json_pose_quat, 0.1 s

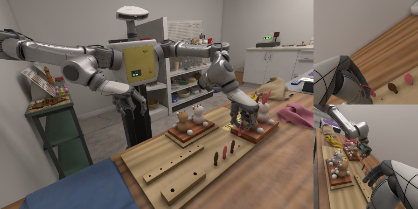R 535 -268 205, 0 26 -97, 70 69 18, 67, tips 12 9 134, 26 92 135, 7 92 135, -11 44 71. L 778 66 104, 2 0 -100, -100 -8 -2, 0, tips 18 -43 122, 19 -59 123, 7 -48 73, -11 -43 65. Base. Camera 1024 -452 441, -79 47 -39, 55 83 -9
{"right": {"position": [0.535, -0.268, 0.205], "rotation": [0.050, -0.378, -0.917, -0.121], "gripper": 0.067, "thumb": [0.012, 0.009, 0.134], "index": [0.026, 0.092, 0.135], "middle": [0.007, 0.092, 0.135], "ring": [-0.011, 0.044, 0.071]}, "left": {"position": [0.778, 0.066, 0.104], "rotation": [0.007, -0.735, 0.678, -0.009], "gripper": 0.000, "thumb": [0.018, -0.043, 0.122], "index": [0.019, -0.059, 0.123], "middle": [0.007, -0.048, 0.073], "ring": [-0.011, -0.043, 0.065]}, "base": [0.000, 0.000, 0.000]}

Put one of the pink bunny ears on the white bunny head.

{"right": {"index": [0.026, 0.093, 0.135], "middle": [0.008, 0.092, 0.135], "ring": [-0.011, 0.043, 0.070]}, "left": {"position": [0.770, 0.067, 0.152], "rotation": [-0.002, -0.735, 0.678, -0.018], "thumb": [0.018, -0.047, 0.121], "index": [0.020, -0.055, 0.121], "middle": [0.007, -0.048, 0.071], "ring": [-0.011, -0.044, 0.062]}}
